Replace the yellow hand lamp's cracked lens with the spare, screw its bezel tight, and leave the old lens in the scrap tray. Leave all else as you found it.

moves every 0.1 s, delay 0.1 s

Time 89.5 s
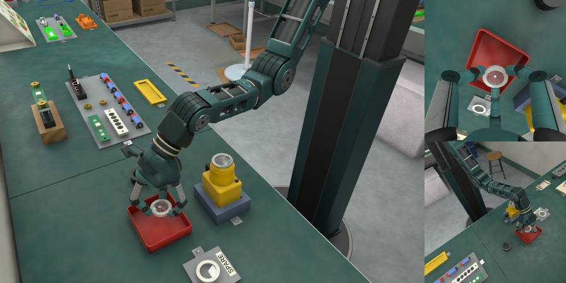C539 R471648373496600497587505549043t500471652i526515652m474515652e537592431

R500522500
R501516501500500500500
R501509500
R500504500
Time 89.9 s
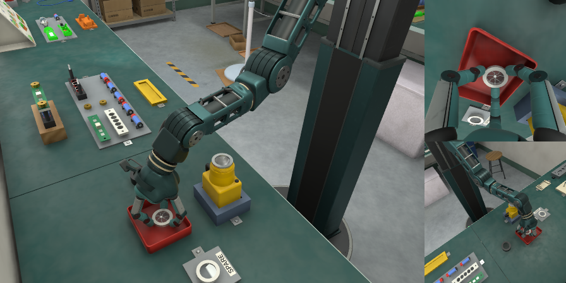C539 R471656373500600500587500549043t500471652i526515652m474515652e533588427

hold
hold
R500501500500501500500t500508498i491494497m510493497
R500500500500502500500t500503499i497498499m503498499
Rt500499500i501500500m499500500
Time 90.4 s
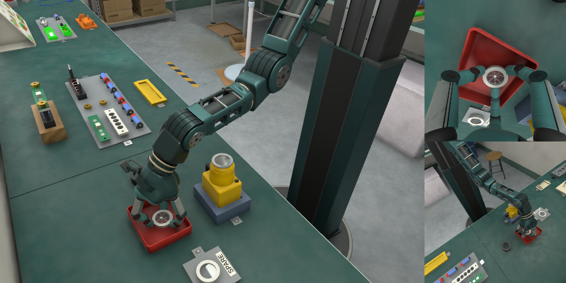C539 R471656373500600500588500548044t500470652i526515652m474515652e533588427

R500499500t500499500i501501500
R500490500t500498500i501501500m499501500
R501480499t500498500i502501500m498501500
R508471493497499502500t500497500i503501500m497502500
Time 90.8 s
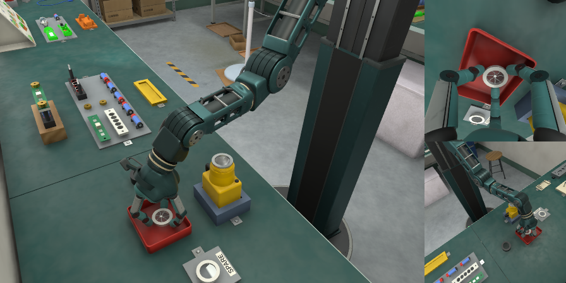C539 R471653373500600500588500548048t500468652i528516652m472516652e533588428

R517468487494497504500
R525474481490496506500t500498500
R529484478487495508500
R530493478485495510500t500499500
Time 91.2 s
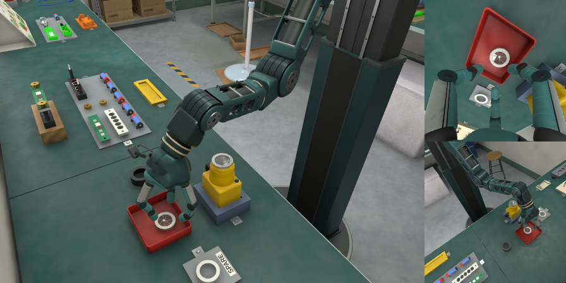C539 R480642365492599486585514551054t500465652i530517652m469518652e542594432

R528496478484494510500i501500500
R527499478484494510500
R527500478485495511500
R528503478486496511500
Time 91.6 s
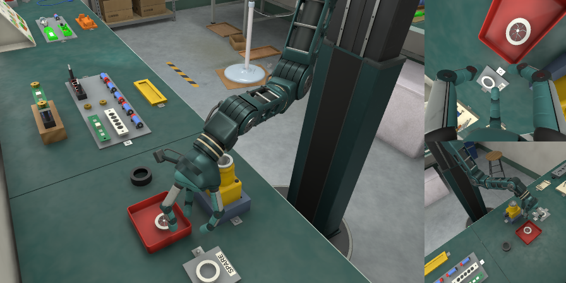C539 R489640357481592467578535552054t500464653i531518652m469518652e551599438

R527504478487496510500
R523506481490496508500
R518505485493497505500
R511505491495498503500
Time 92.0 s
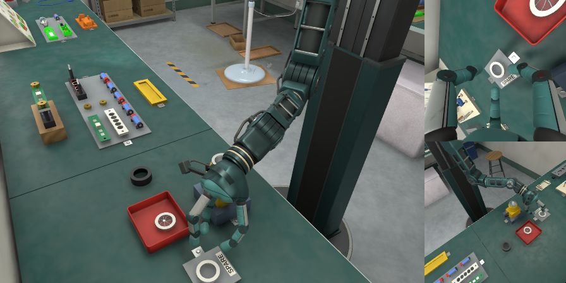C539 R500642347471582450568554549055t500464653i531518652m469518652e559602443

R505504496
R502504499
hold
hold
